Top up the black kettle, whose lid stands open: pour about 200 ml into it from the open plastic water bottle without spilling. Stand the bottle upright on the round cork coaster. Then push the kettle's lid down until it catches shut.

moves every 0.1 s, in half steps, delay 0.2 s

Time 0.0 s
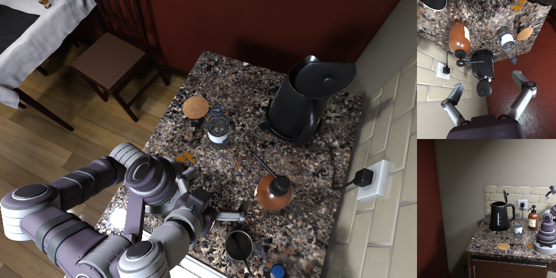C566 R499596268535574558414500552092e439572255

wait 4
R499502503498498497500e508494504
R501504504495494493500
R500506510492490488500
R499510516489484484500
R500512522485478479500
R500516524482474474500
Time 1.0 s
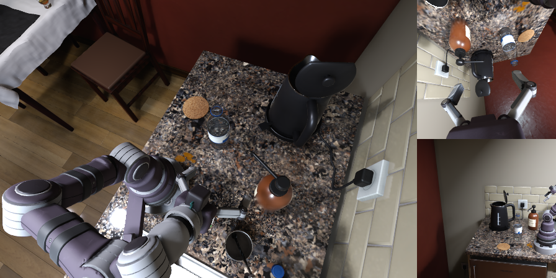C566 R499597269537574557412507548092e440571258

R501518526481472472500
R502518528480470470500
R502518528478470469500
R502518528478470469500
R502520528478470469500
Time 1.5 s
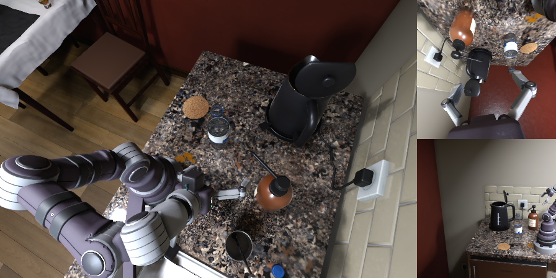C566 R500600274541574554409531527092e439567266

R504520527480468470500
R505520525481468469500
R504520524481468469500
R506520523481468469500
R505518521481466469500
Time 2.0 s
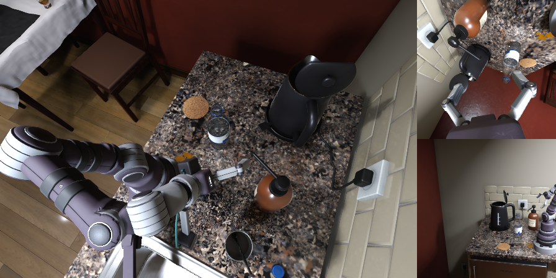C566 R501604280546572552415553502092e439564274

R506518520481466469500
R508520519484466470500
R508520519484466470500
R509520516484466470500
R507520514484466470500
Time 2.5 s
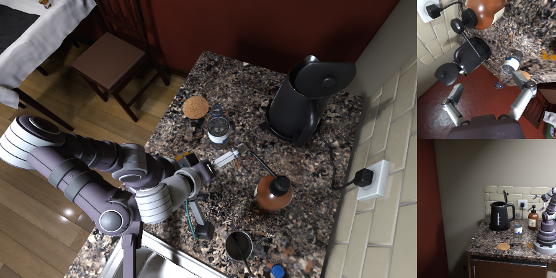C566 R502609284549568555433570473092e441563276

R509520513484466470500
R508520512486466469500e540492509
R508520512486464469500e548492510
R507520510486464469500
R507520510486464469500
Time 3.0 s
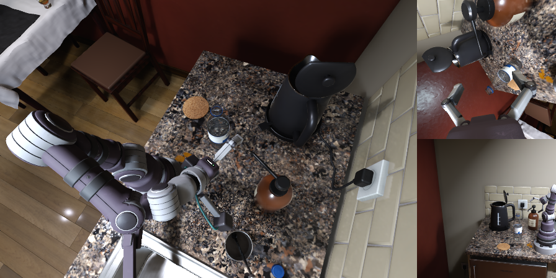C566 R504612287550564559456577453092e447562277

R506520508487466467500
R503520508488466469500
R502520506488466469500e570510500
R500522507488464469500e556512490
R498522508490464468500e541512482
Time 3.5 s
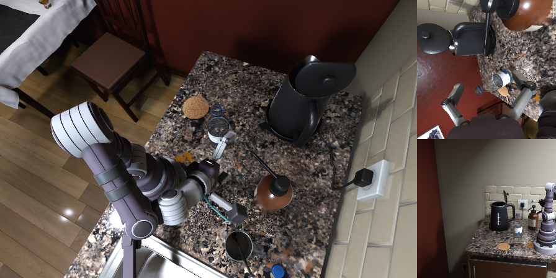C566 R505616288548559565487578438092e461562279

R497522507490464468500e530512477
R495520506489466466500e523512474
R492520506489466466500e519512475
R490520507489466466500e519512475
R488522508490464468500e519514475
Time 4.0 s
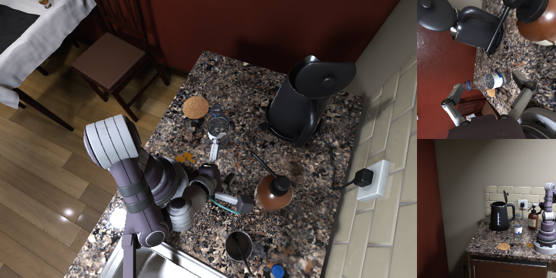C566 R504621290544554572521571433092e468565275

R487522509490464468500e517514476
R486522507490464468500e516514477
R486522507489466466500e513514476
R484522509491466465500e511514478
R485522510492466467500e511514478
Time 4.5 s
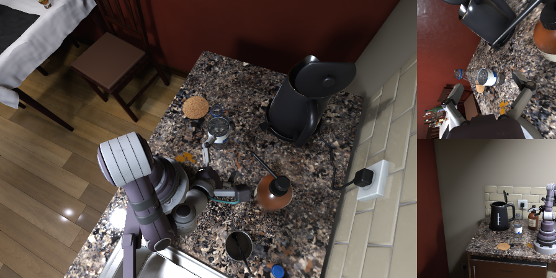C566 R502625291537550578553558438092e471568270

R484522511492466467500e510514479
R485522513492466467500e508512480
R486522515492466467500e506512481
R485524517492466467500e507512483
R486526519492466467500e509514484
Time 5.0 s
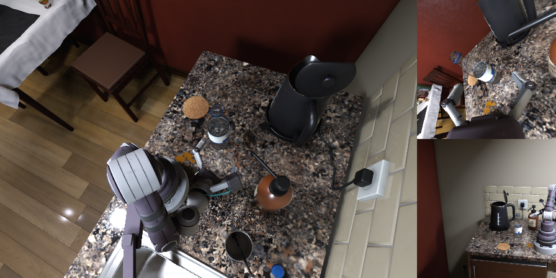C566 R498630294530547583578538450092e473571265

R487528526492466467500e511514488
R490528531492466467500
R491530536493468469500
R493528536492472471500
R495526535495476475500
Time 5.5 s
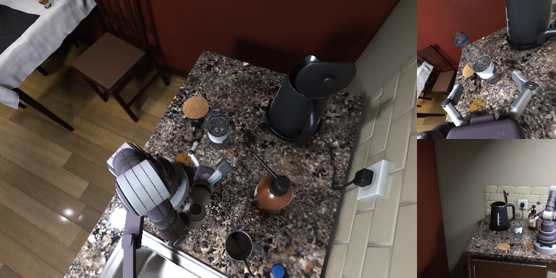C566 R496636299520546586594516470092e476574263

R496522529495480479500
R497516524497486485500
R497512517498490490500
R500506510
hold
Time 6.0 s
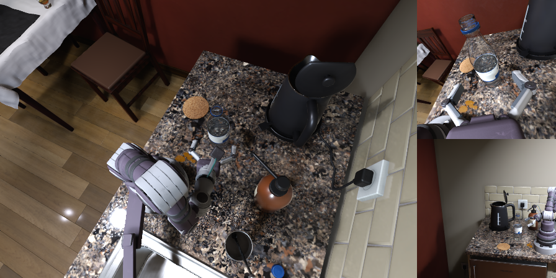C566 R495640305515547587598501483092e481577264

hold
hold
R502506506
R503514515
R506526530
R507536541
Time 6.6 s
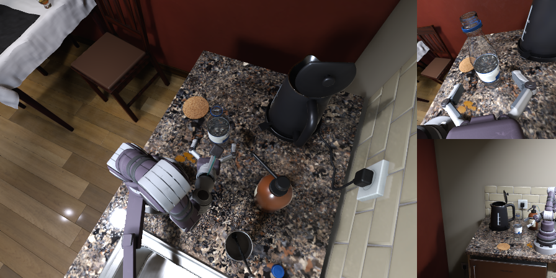C566 R495641306514547587599500484092e482578264

R509544552
R509544555
R508538553
R507530546498500501488
R504522534
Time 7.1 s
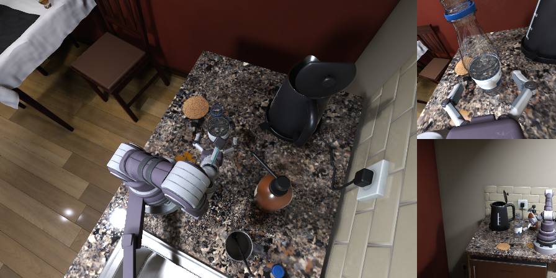C566 R497649315514546587599500484092e490586267

R504514524
hold
hold
hold
R500500500499500498477
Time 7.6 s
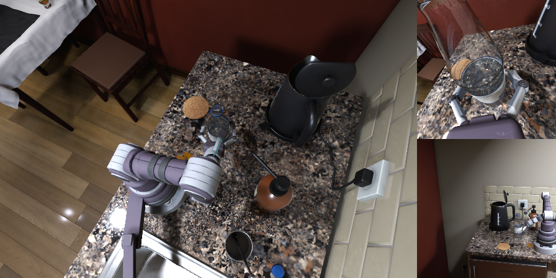C566 R498652321514547587599500484080e493589270

hold
hold
hold
hold
hold
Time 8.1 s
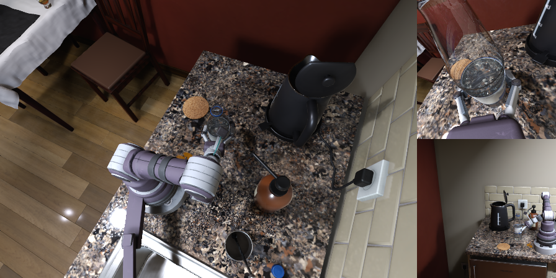C566 R498652321514547587599500484062e493588270

hold
hold
hold
hold
hold
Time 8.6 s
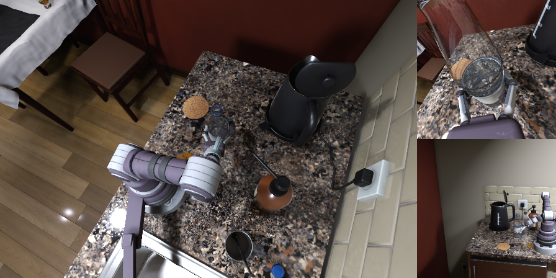C566 R498652321514547587599500484059e493588270

hold
R500494500
R500488500
R500476500
R500468500
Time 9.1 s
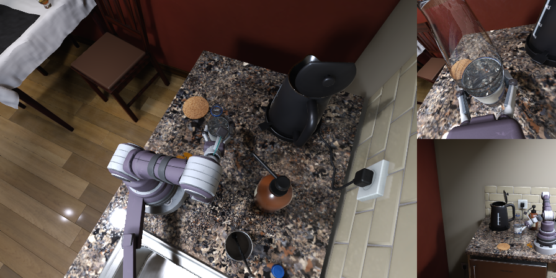C566 R498652321514548587599500484059e492588270

R500468500
R500474500
R500484500
hold
R500496500
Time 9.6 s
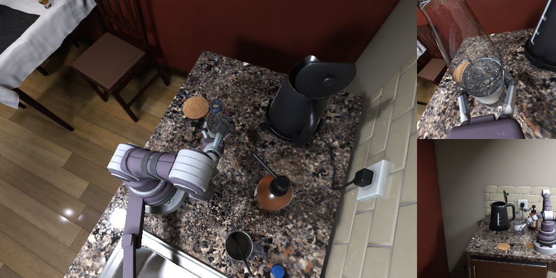C566 R498647321514548587599500484059e489582271

hold
hold
R503494505502502503500
R509486513502504506500
R518476526502506513500
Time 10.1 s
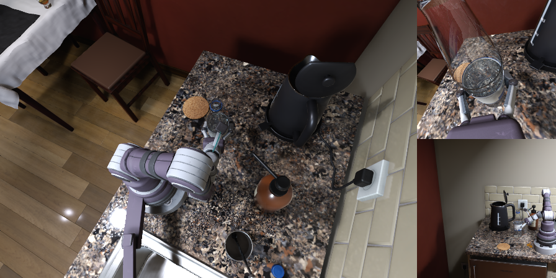C566 R498646321514547587599500484059e489582271

R526466538504510519500
R533454550505514525500
R537444560507518531500
R542438564508520536500
R546438563510522539500
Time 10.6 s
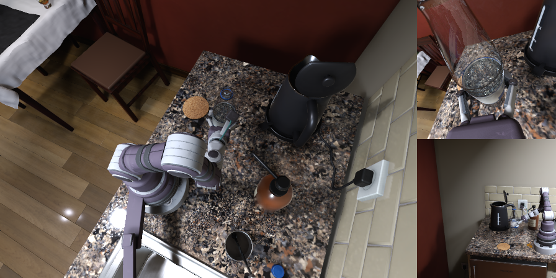C566 R503639329514547587596514477059e486577277

R552442561511522541500
R555448559511522541500
R559456554512520542500
R561462550514518541500
R561466546515518543500
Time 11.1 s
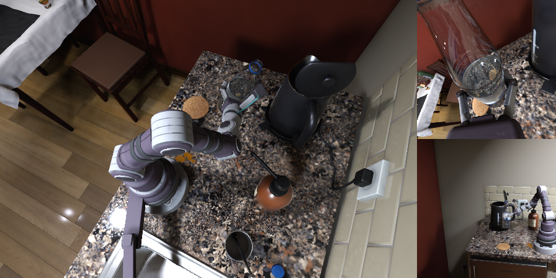C566 R514628342514544589584542466059e484574283

R558470542515516543500
R552472537514516544500
R544476532512514542500
R533478526512512538500
R520480522512508535500
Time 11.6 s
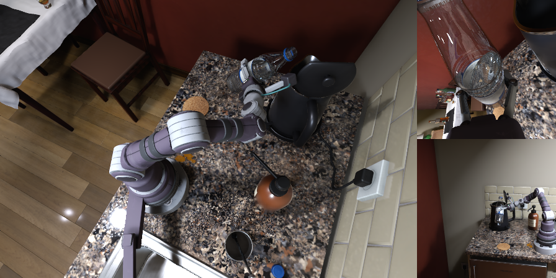C566 R525622351510539591563569463059e490580285

R509480516511506529500
R502482513510504525500
R500486510507504517500
R497490507504502512500
R499496503502502506500
